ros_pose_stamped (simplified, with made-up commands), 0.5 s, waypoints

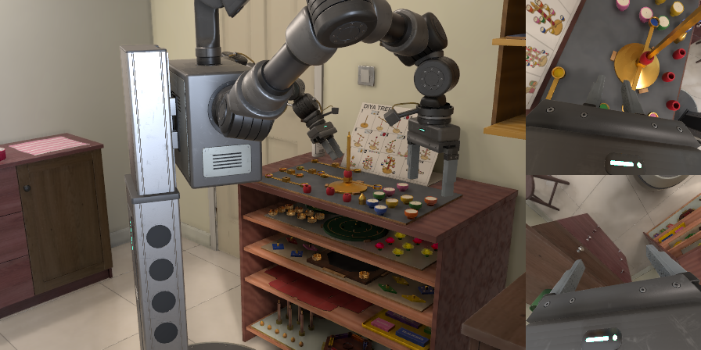R 381 -495 271, 0 0 -100, 0 100 0, 110. L 571 347 98, 37 -51 -78, -81 -59 0, 31. Base. Camera -263 -1435 619, 29 91 -29, 95 -30 -2
right_pose: {position: {x: 0.3815, y: -0.4948, z: 0.2706}, orientation: {x: 0.000, y: -1.000, z: 0.000, w: 0.000}}
right_gripper: {position: 0.1100}
left_pose: {position: {x: 0.5711, y: 0.3473, z: 0.0978}, orientation: {x: 0.839, y: -0.429, z: 0.298, w: 0.152}}
left_gripper: {position: 0.0310}
base: {forward: 0.0000, left: 0.0000, turn_left: 0.000}

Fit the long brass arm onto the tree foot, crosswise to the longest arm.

right_pose: {position: {x: 0.3816, y: -0.4947, z: 0.2708}, orientation: {x: 0.000, y: -1.000, z: 0.000, w: 0.000}}
left_pose: {position: {x: 0.6365, y: 0.4961, z: 0.0578}, orientation: {x: 0.829, y: -0.495, z: 0.223, w: 0.134}}
